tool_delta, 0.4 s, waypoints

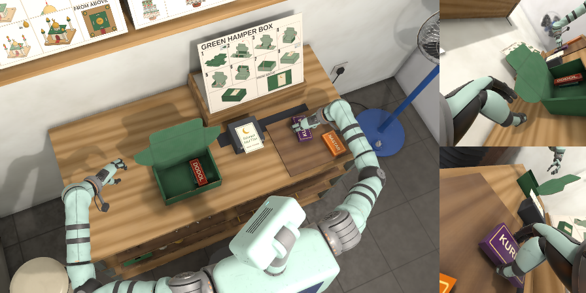R 433 1569 758, -4 98 20, -97 1 -22, 53, tips 13 8 104, 17 73 105, 3 73 105. L -256 1411 491, 34 91 25, -37 38 -85, 32, tips 13 -17 105, 17 -62 106, 3 -62 105. Base. Camera 1604, 5 92 39, 100 -6 0

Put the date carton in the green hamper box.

R492500462500500500485t501521497i500485499m500493499 L500500500500500500501t500500500i500500500m500500500
